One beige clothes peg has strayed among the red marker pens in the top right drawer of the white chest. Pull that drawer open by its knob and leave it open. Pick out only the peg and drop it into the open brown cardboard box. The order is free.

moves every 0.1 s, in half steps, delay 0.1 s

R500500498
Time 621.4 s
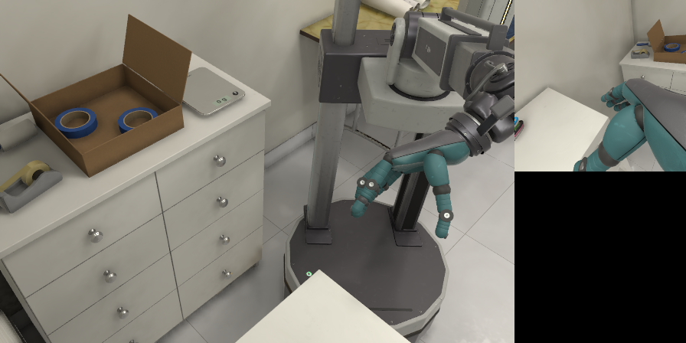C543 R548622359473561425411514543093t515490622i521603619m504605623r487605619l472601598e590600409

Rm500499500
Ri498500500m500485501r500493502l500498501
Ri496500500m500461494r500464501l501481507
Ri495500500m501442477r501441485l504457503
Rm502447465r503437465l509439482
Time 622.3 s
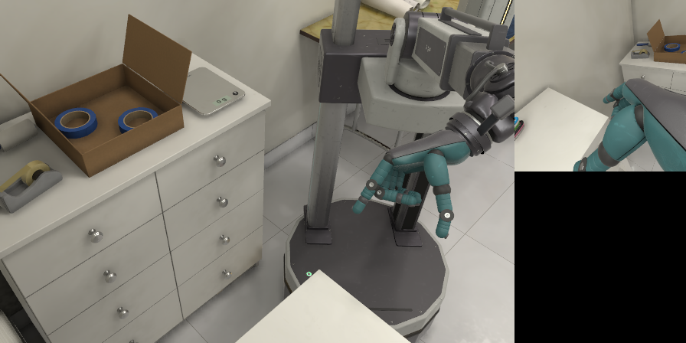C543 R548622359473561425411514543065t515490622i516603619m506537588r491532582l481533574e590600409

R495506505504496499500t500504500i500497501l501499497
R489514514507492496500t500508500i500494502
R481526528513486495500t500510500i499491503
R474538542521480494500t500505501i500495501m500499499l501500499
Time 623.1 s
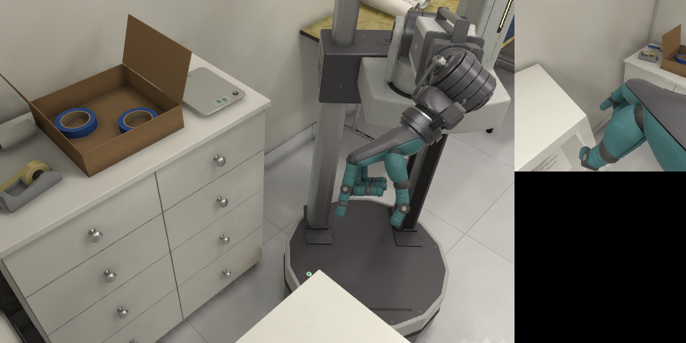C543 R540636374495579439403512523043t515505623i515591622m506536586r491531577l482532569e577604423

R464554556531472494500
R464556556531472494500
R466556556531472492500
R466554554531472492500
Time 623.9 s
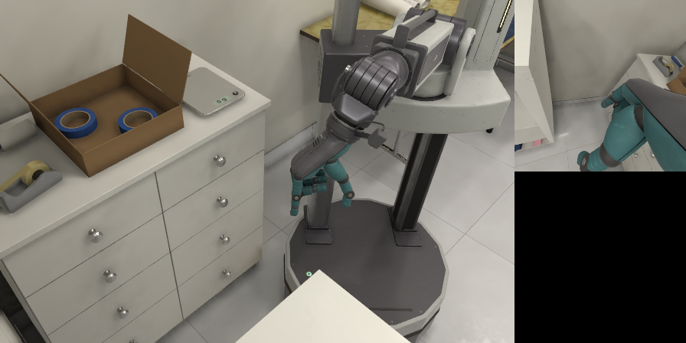C543 R527660400522596483403520487049t515501622i516594621m506536586r491531578l482532570e555614436

R468554555529470492500
R470556557529470492500
R470556557529470492500
R470556557529470492500
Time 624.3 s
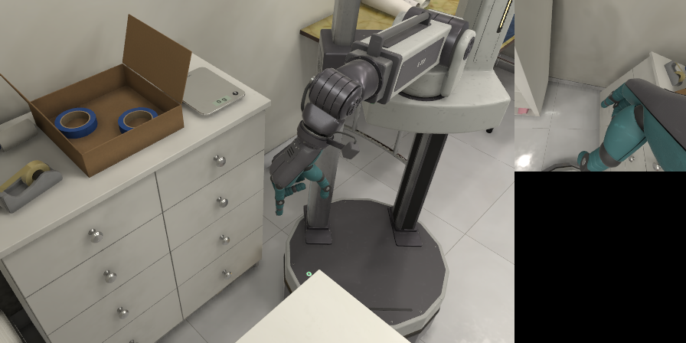C543 R521672413529595508409530471049t515501622i516594621m506536586r491531578l482532570e545621440

R470556557529470494500
R471558559529470494500
R473558558529470492500
R473558558529470492500
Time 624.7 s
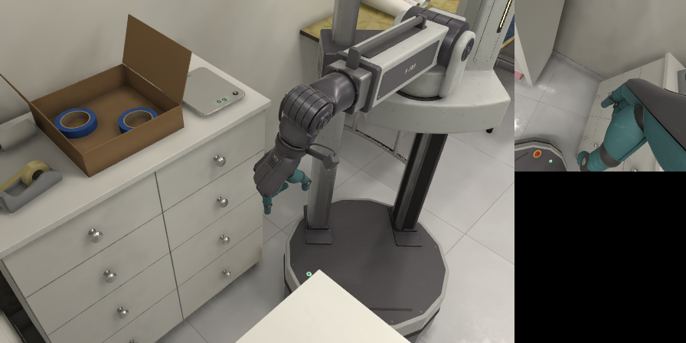C543 R515684427529589534419542459049t515501622i516594621m506536586r491531578l482532570e537630442

R473558560529470492500
R473558560529470494500
R473558560529470494500
R475560558529470492500
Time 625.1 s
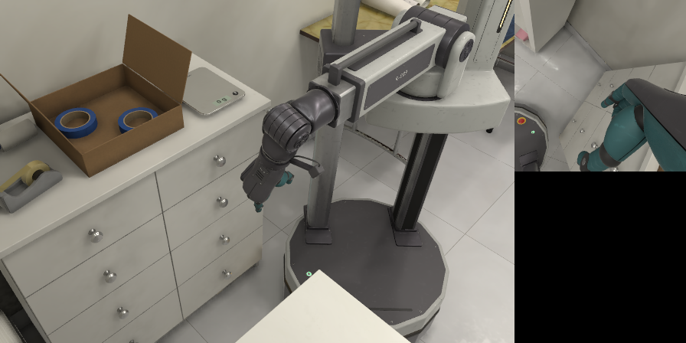C543 R509696441524578558431556453049t515501622i516594621m506536586r491531578l482532570e531641445

R475560558529470492500
R477558558529470494500
R477558560529470494500
R477558560531472494500
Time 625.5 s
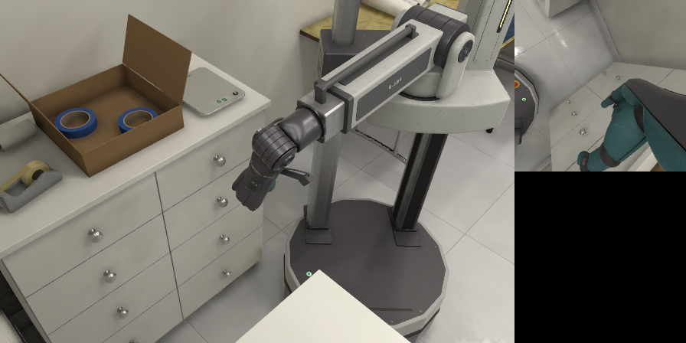C543 R503708455513563577445569453049t515501622i516594621m506536586r491531578l482532570e526654447

R479558557531472494500
R478558555529470494500
R478558555529470494500
R478556555529470494500
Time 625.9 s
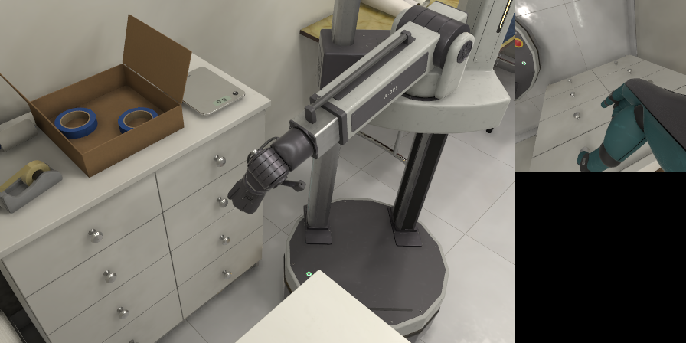C543 R497720468498543590458582460049t515501622i516594621m506536586r491531578l482532570e525668450

R480556553529470494500
R480554553527470493500
R480554555527468493500
R479554557527468493500
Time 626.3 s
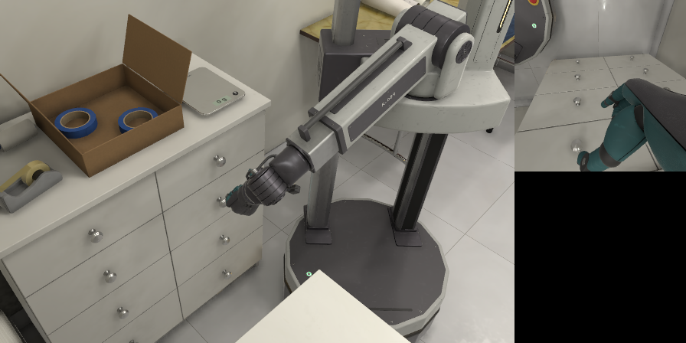C543 R492731480479524595471591470049t515501622i516594621m506536586r491531578l482532570e525683455

R479552559525470493500
R478548562523472493500
R479536557517478495500
R483522546510488498500
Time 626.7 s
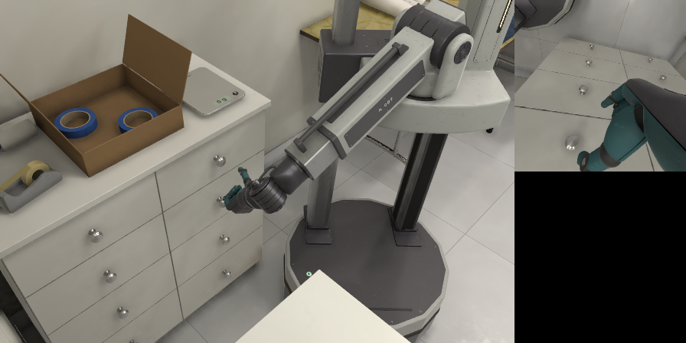C543 R486740493462510592481596482049t515501622i516594621m506536586r491531578l482532570e525696463

R489510529502494500500
R496504511500498500500
hold
hold
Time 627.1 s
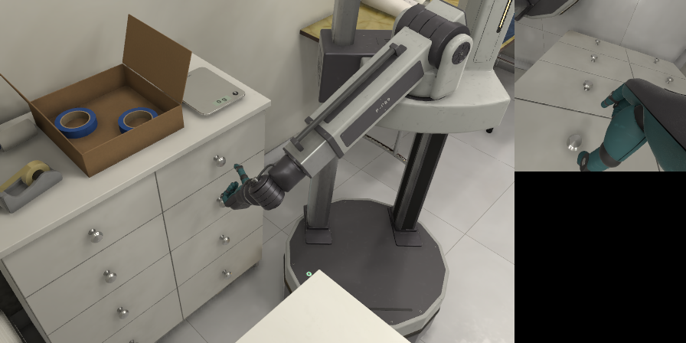C543 R485742497460509591481597483049t515501622i516594621m506536586r491531578l482532570e525698466

R502498498
hold
hold
R501498496
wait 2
R498500500t500501500
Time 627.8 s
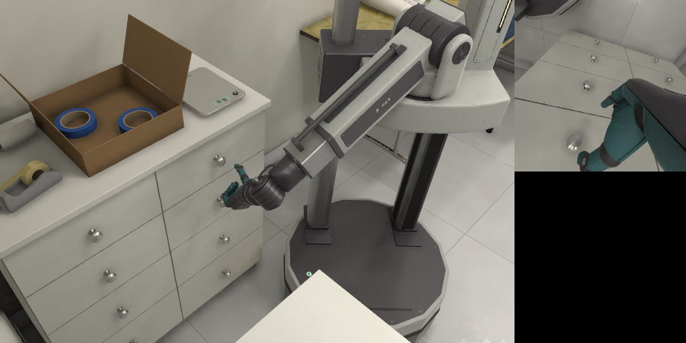C543 R485741497460509591481597482049t515501622i516594621m506536586r491531578l482532570e525697466

R492498512t500504500i500496501
R485498527t500508500i500493501
R476498545t500510500i499490502
R472498556i500499500
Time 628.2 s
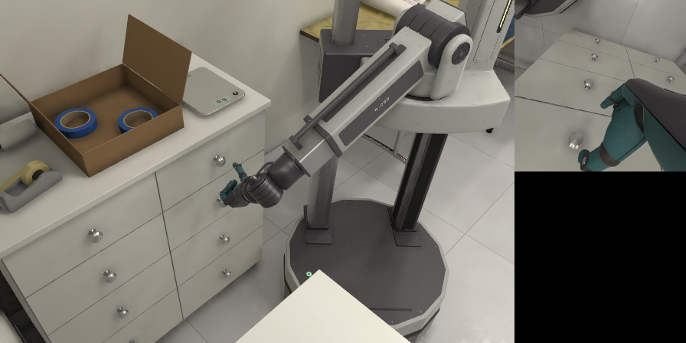C543 R483741501460509591481597482042t515506622i516589622m506536586r491531578l482532570e522697471

R474498554t500509499i500490501m500499499r500500498l501500499
R477498547t500495500i500496500m500500501r500500499l501500500
R481500538t500497500i500495500
R484502534t500498500m500501501l500500501
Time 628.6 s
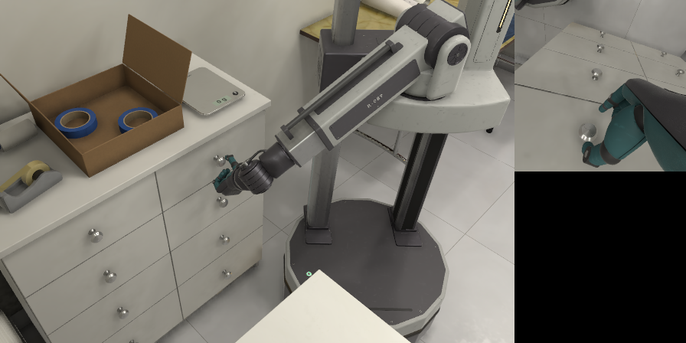C543 R477741512460509591481597482032t515511622i515581623m506536586r491531578l482532570e518697479

R487502529t500503500
R491502524t500504500
R494500513t500508499i500490500m500499498l501500500
Rt500502500i499500500m500499500l501500501
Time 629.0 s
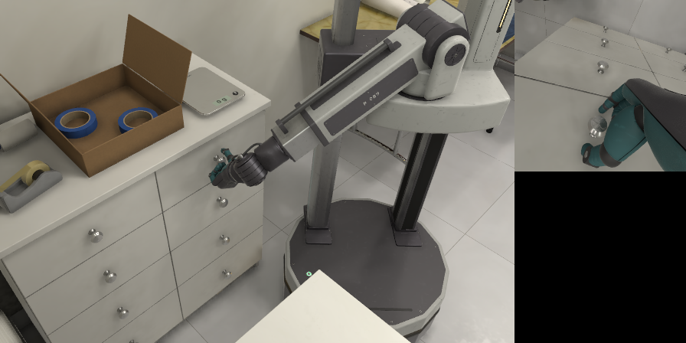C543 R474742518460509591481597482031t515512622i515581623m506537587r491531578l482532570e516697484

hold
Ri500505500m500500501
Ri500496500
Rt500503500i500494500
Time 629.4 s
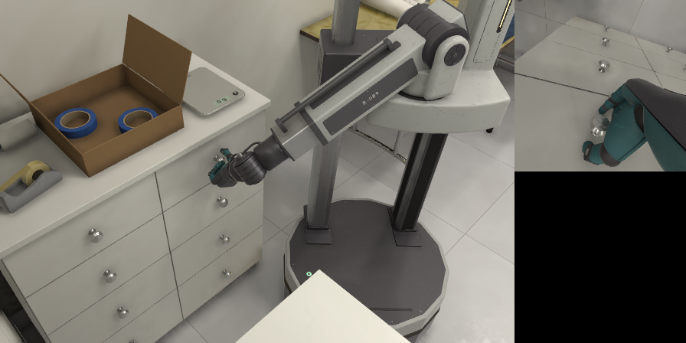C543 R474742518460509591481597482029t515514622i515580623m506536587r491531578l482532570e516697484

Rt500505500
Ri500495500
Ri500496500
Ri500496500
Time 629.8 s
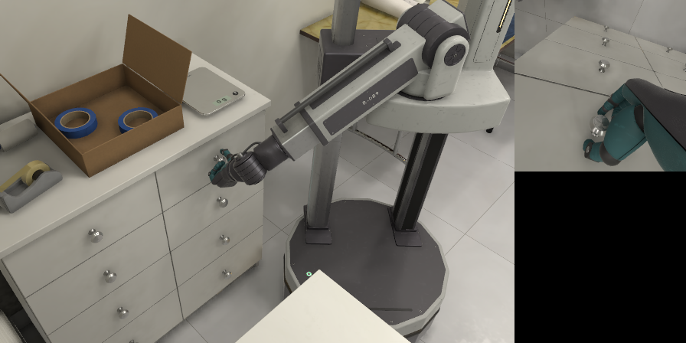C543 R474742518460509591481597482021t515518622i515573623m506536587r491531578l482532570e516697484

Rt500502500i500496500
Rt500504500i500496500
Rt500505500i500501500
Rt500505500
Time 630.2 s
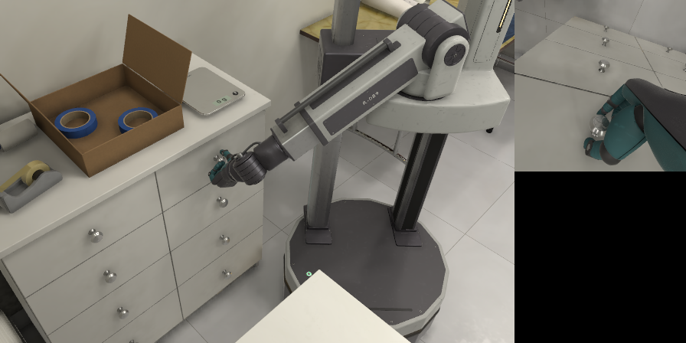C543 R474742518460509591481597482017t515521622i515571623m506536587r491531578l482532570e516697484

Rt500505500
Rt500505500
Rt500505500
Rt500505499i500495500
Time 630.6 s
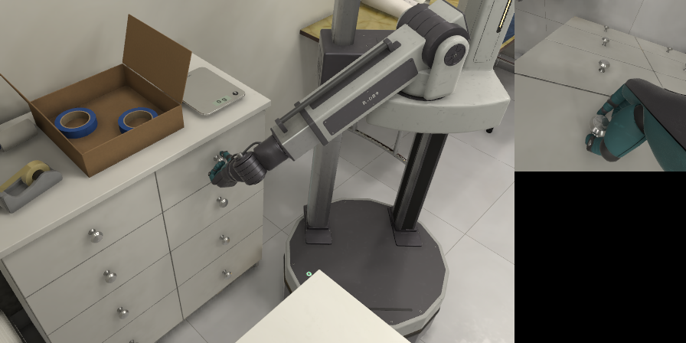C543 R474742518460509591481597482013t515526622i515572623m506536587r491531578l482532570e516697484

Rt501516495i502483497m500499497r500499496l501500498
Rt502518493i503481496m500498496l502499496
R502500498t502518493m500498496r500499496
R508500490t502521493i503480496m500498496r500499496l502499496
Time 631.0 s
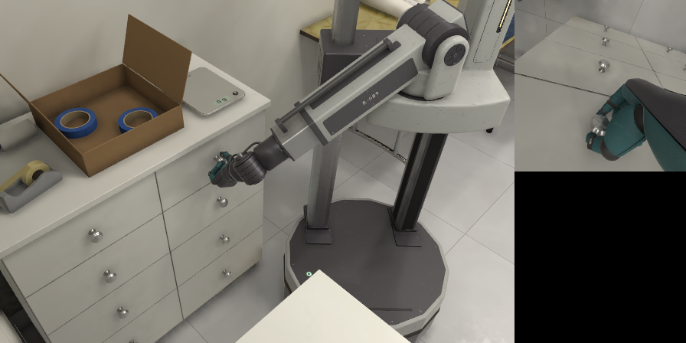C543 R474742518460509591481597483009t516527622i516569623m506534584r492531575l483531567e516697484

R518500480t502523492i502478495m500498496r500499496l501499496
R530498466t502526490i502475493m500498496r500499496l501499496
R540498453t503529488i503473492m500499496r500499496l501499496
R549498439t504531486i505469490m500499496r500499496l501500497
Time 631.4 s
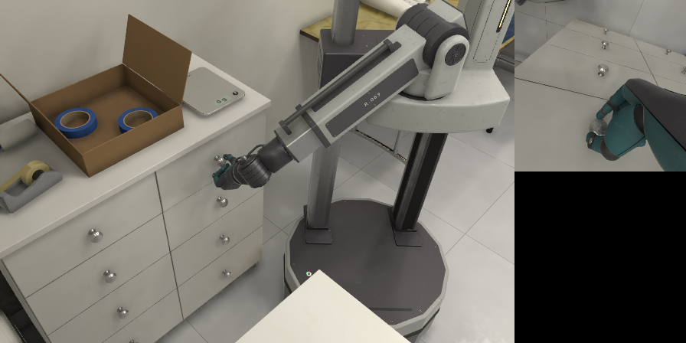C543 R479742513460509591481597482000t517542617i517553620m507532579r492529571l483530562e521697479

R557500436t502518491i503483492m500499496r500499496
R564500432i503483492m500499496r500499496l501501498
R554500442t498489506i497513503m500504510r499503509l499503511
R529500470t498493505i497512503
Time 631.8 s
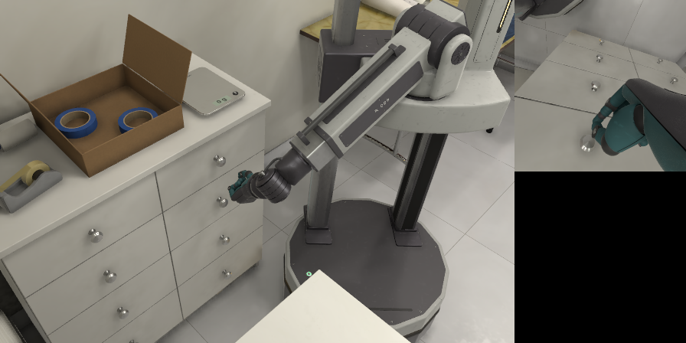C543 R491742500459509591481597482000t516543617i518554620m506532577r492529570l483530561e531697469

Rt499496504m500504510
Rt499503501i499501500r500501502
Ri501496499
Rt500504500
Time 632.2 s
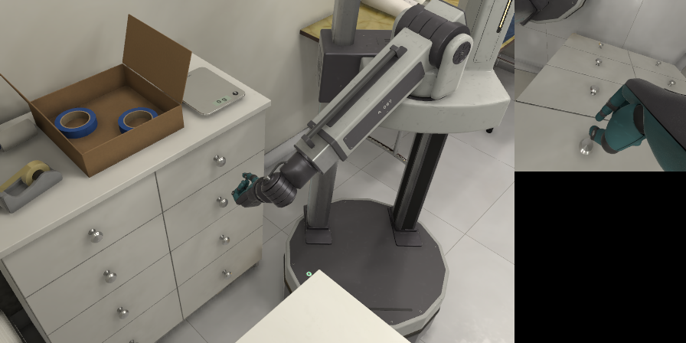C543 R492742499460509591481597482000t515539622i516562622m506536587r491532579l482532570e531697469

Rt500504500i500501500
Rt500504500i499504501
Ri499505501
Ri500502500
Ri500498500
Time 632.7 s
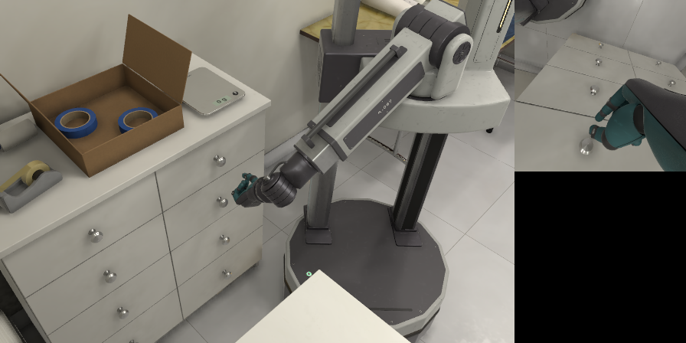C543 R492742499460509591481597482000t516540623i516564623m506537587r491532579l482532570e531697469

Ri500498500
Ri500501500
Ri500499500
Ri501496499
hold
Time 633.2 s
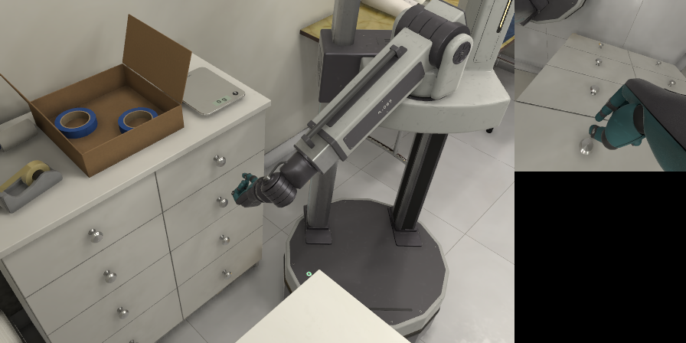C543 R492742499460509591481597482000t516540623i516563622m506537587r491532579l482532570e531697469

Rt499502499
Ri499504501
Ri499505501
Rt499501499
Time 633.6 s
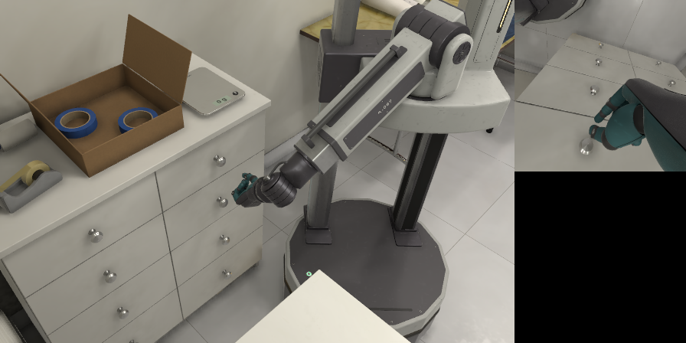C543 R492742499460509591481597482000t515540623i516563622m506537587r491532579l482532570e531697469

Ri500499500
Ri501496499
Ri501495499
Rt500501499
Ri499504501
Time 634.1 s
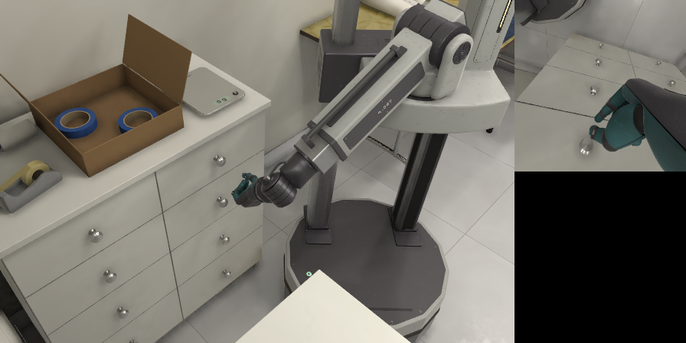C543 R492742499460509591481597482000t515539622i517559622m506537587r491532579l482532570e531697469

Rt500500499
Rt500499500i499503501
Ri500498499
Ri501496499
Ri500498500
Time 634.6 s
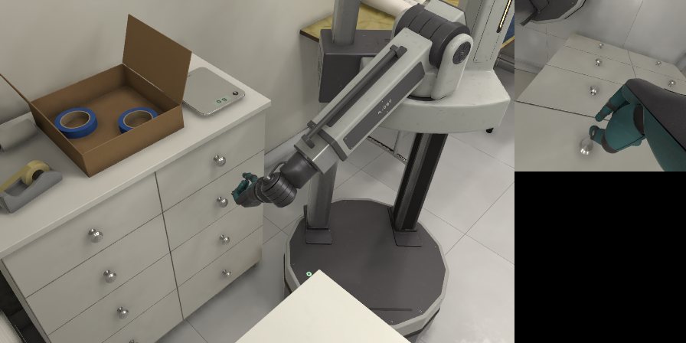C543 R492742499460509591481597482000t515538622i516562622m506536587r491532579l482532570e531697469

Ri499504501
Ri499504501
Ri500500501
Ri501496499
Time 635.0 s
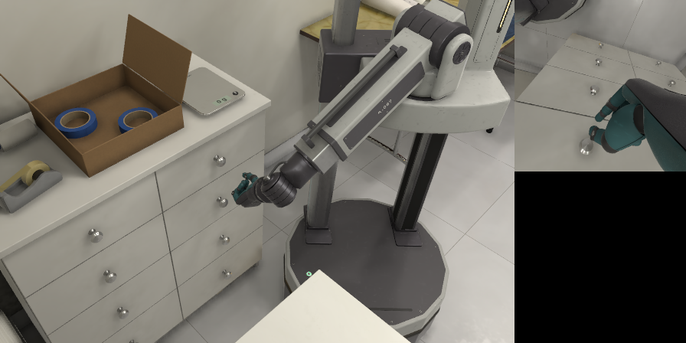C543 R492742499460509591481597482000t515538622i516564622m506536587r491532579l482532570e531697469

hold
Ri501497499
Ri499504501
Ri499505501
hold
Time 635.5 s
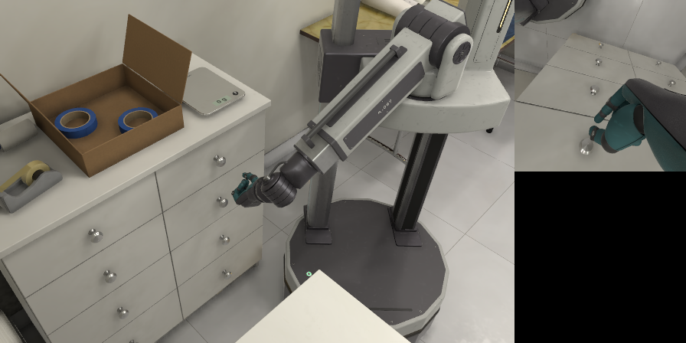C543 R492742499460509591481597482000t515538622i516562622m506536587r491532579l482532570e531697469

Ri500499500
Ri501496499
Ri501495499
hold
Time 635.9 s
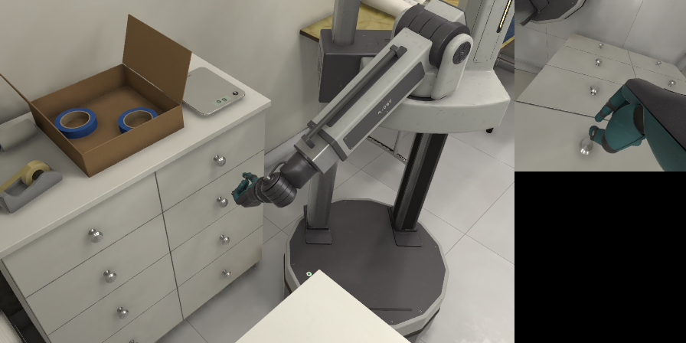C543 R492742499460509591481597482000t515538622i516560622m506536587r491532579l482532570e531697469

Ri499503501
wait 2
Ri500498500
Ri501496499
Ri501495499
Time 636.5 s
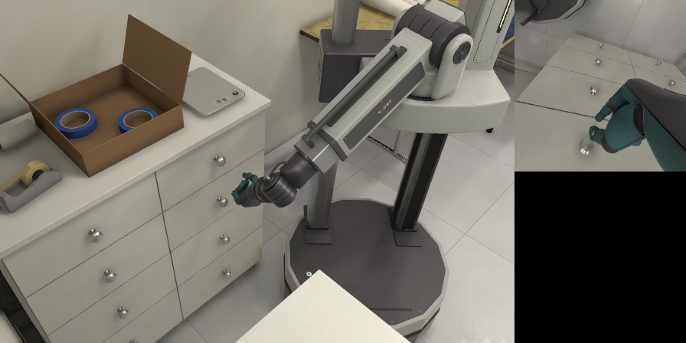C543 R492742499460509591481597482000t515538622i516561622m506536587r491532579l482532570e531697469

hold
Ri499504501
hold
Ri499504501
Ri500498500
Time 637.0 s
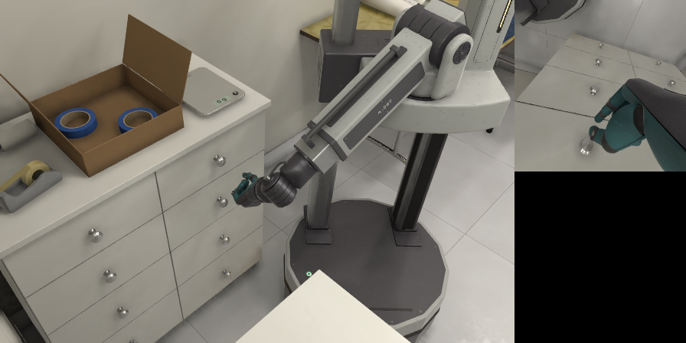C543 R492742499460509591481597482000t515538622i516563622m506536587r491532579l482532570e531697469

Ri501496499
Ri501495499
hold
Ri499504501
hold
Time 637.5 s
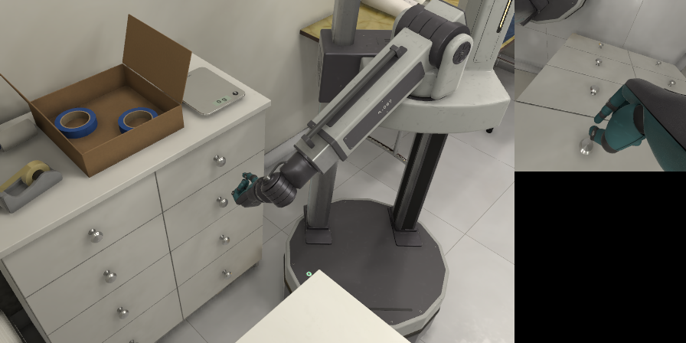C543 R492742499460509591481597482000t515538622i517558621m506536587r491532579l482532570e531697469

Ri500502500
Ri501496499
Ri501497500
Ri499504501
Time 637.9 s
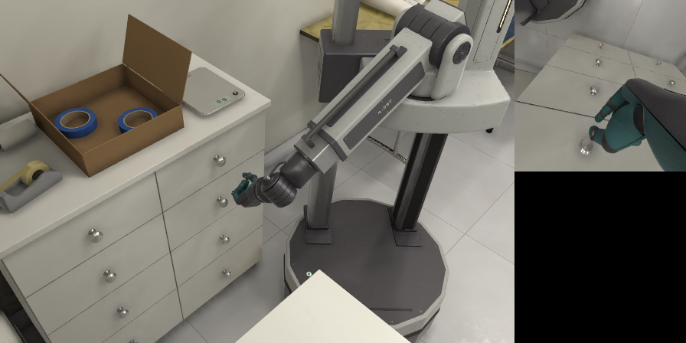C543 R492742499460509591481597482000t515538622i516559622m506536587r491532579l482532570e531697469

Ri499505501
Ri500501500
Ri501496499
Ri500496499
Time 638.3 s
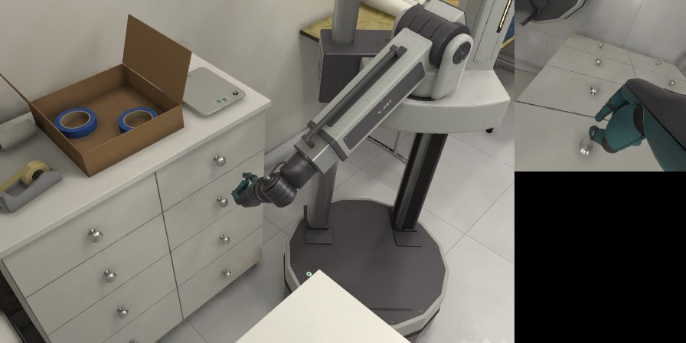C543 R492742499460509591481597482000t515538622i516561622m506536587r491532579l482532570e531697469

Ri499502500
Ri499505501
hold
hold
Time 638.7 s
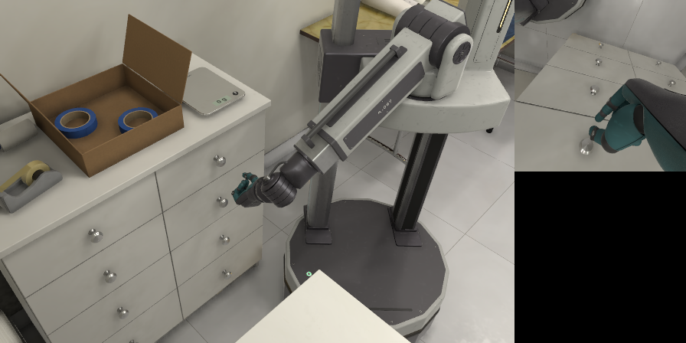C543 R492742499460509591481597482000t515538622i516565623m506536587r491532579l482532570e531697469

Ri500499500
Ri500498500
Ri500497500
Ri501496499
Ri501495499
hold
Ri499504501
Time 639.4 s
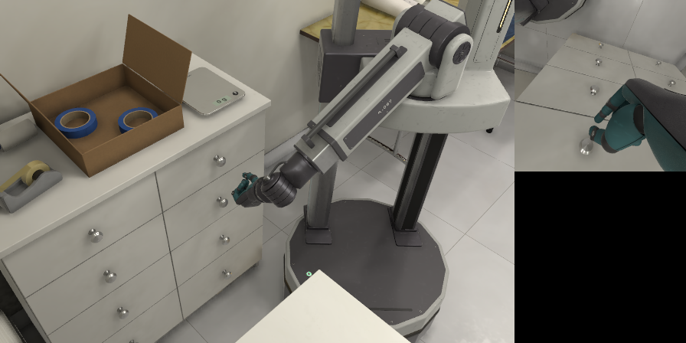C543 R492742499460509591481597482000t515538622i517558621m506536587r491532579l482532570e531697469

Ri499505501
Ri500503501
Ri501496499
hold
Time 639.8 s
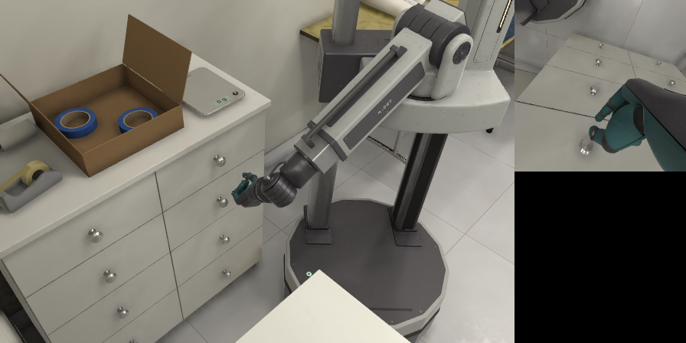C543 R492742499460509591481597482000t515538622i516562622m506536587r491532579l482532570e531697469

hold
Ri499504501
Ri499506501
Ri499505501
Ri500499500
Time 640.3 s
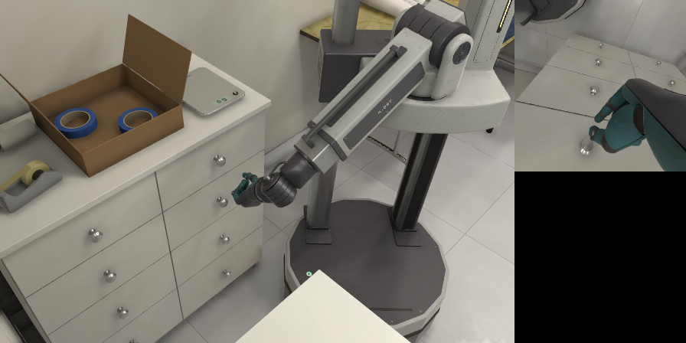C543 R492742499460509591481597482000t515538622i516563622m506536587r491532579l482532570e531697469

Ri501496499
hold
Ri500497499
Ri499504501
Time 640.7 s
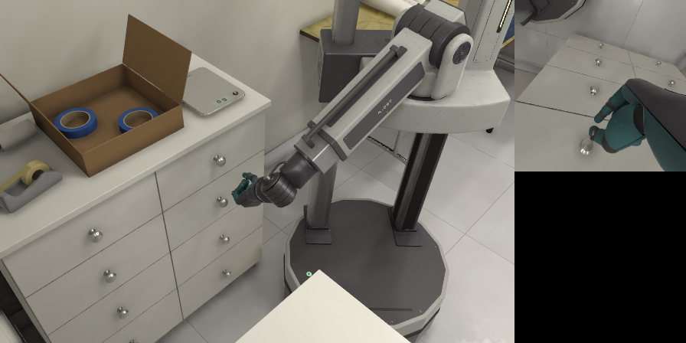C543 R492742499460509591481597482000t515538622i516559621m506536587r491532579l482532570e531697469

Ri499505501
hold
Ri500499500
Ri501496499
Ri501495499
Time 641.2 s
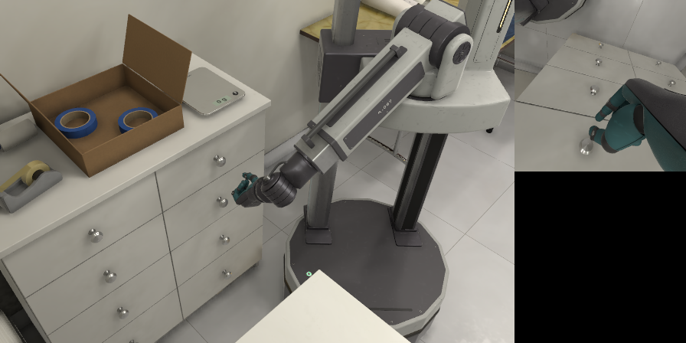C543 R492742499460509591481597482000t515538622i516562622m506536587r491532579l482532570e531697469

hold
Ri499504501
hold
Ri499503501
Ri500498500
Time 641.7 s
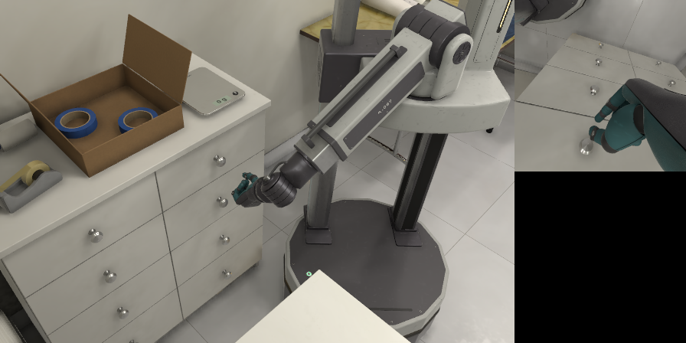C543 R492742499460509591481597482000t515538622i516564622m506536587r491532579l482532570e531697469

Ri501496499
Ri501495499
hold
Ri499504501
hold
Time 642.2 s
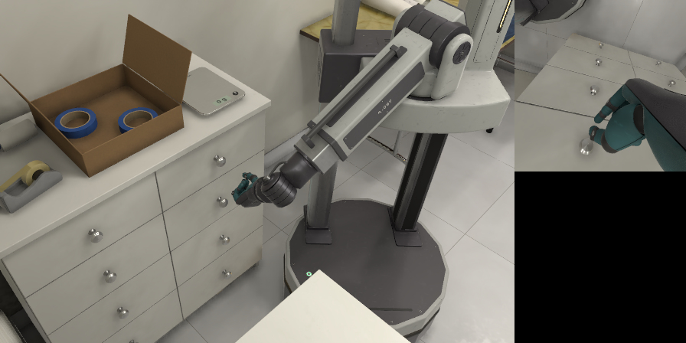C543 R492742499460509591481597482000t515538622i517558621m506536587r491532579l482532570e531697469

Ri499503501
Ri501497500
hold
Ri501495499
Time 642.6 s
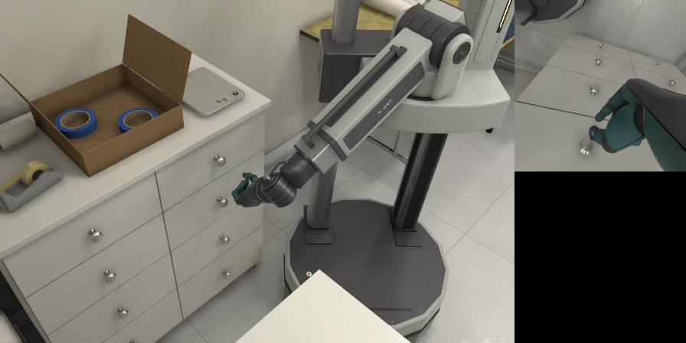C543 R492742499460509591481597482000t515538622i516561622m506536587r491532579l482532570e531697469

Ri500495499
Ri500496499
hold
Rt500499500i500502500
